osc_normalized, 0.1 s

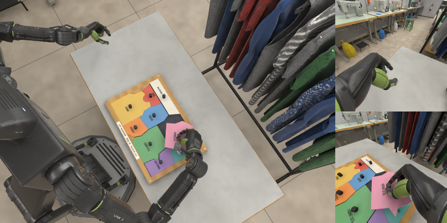R 458 -287 91, -16 57 -81, 97 26 -1, 4, tips 16 32 125, 16 58 126, 7 44 65, -10 42 58, -22 41 52. L 519 291 119, 40 -50 -77, -78 -62 0, 17, tips 15 -24 125, 15 -69 126, 7 -43 74, -10 -40 66, -21 -39 60. Base. Camera 212 -477 1336, 21 24 -95, 74 -67 0

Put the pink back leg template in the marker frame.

[0.019, 0.041, 0.001, 0.006, 0.001, 0.112, 1.00, 0.000, 0.000, 0.000, 0.000, 0.000, 0.000, 0.000, 0.000, 0.000, 0.000, 0.000, 0.000, 0.000, 0.000, 0.000, 0.000, 0.000, 0.000, 0.000, 0.000, 0.000, 0.65, 0.000, 0.000, 0.000, 0.000, 0.000, 0.000, 0.000, 0.000, 0.000, 0.000, 0.000, 0.000, 0.000, 0.000, 0.000, 0.000, 0.000, 0.000]
